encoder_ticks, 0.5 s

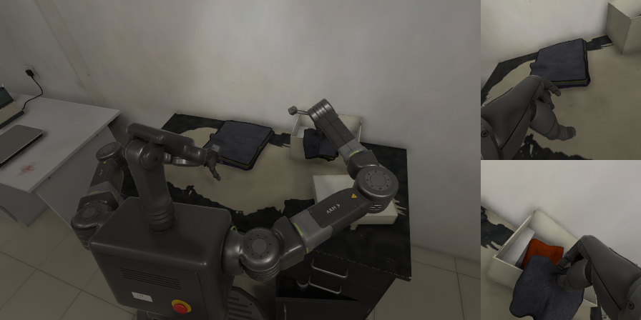R joints 110 54 -89 84 62 -65 47, 679 -353 162, 13 -3 -99, 97 -19 13, 3, tips 11 30 125, 17 51 125, 7 45 63, -10 43 56, -22 42 51. L joints 93 30 -76 128 48 -95 106, 466 17 113, 5 -31 -95, -99 -16 0, 47, tips 15 -5 125, 15 -90 125, 6 -43 74, -10 -40 66, -22 -39 60. Torso joints 150. Base. Camera -209 -303 870, 68 23 -70, 22 -97 -10
3298,2662,1035,3008,2756,1311,2581,3,11,30,125,17,51,125,7,45,63,-10,43,56,-22,42,51,3104,2391,1181,3500,2595,968,3250,47,15,-5,125,15,-90,125,6,-43,74,-10,-40,66,-22,-39,60,150,0,0,2048

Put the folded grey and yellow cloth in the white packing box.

3279,2650,1039,2964,2773,1356,2525,0,16,45,121,19,39,121,7,45,63,-10,42,56,-22,42,51,3104,2391,1181,3500,2595,968,3250,47,15,-5,125,15,-90,125,6,-43,74,-10,-40,66,-21,-39,59,150,0,0,2048
